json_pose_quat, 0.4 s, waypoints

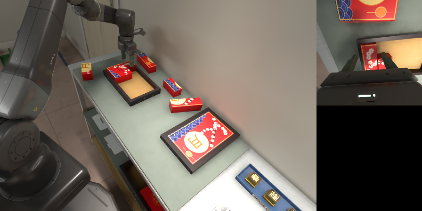R 702 176 81, 0 0 -100, -32 -95 0, 75. Camera 54 -411 668, 60 33 -73, 57 -82 9
{"arm": {"position": [0.702, 0.176, 0.081], "rotation": [0.000, 0.986, -0.164, 0.002], "gripper": 0.075}}

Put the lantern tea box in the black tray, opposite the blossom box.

{"arm": {"position": [0.726, 0.167, 0.106], "rotation": [0.001, 0.940, -0.340, 0.002]}}
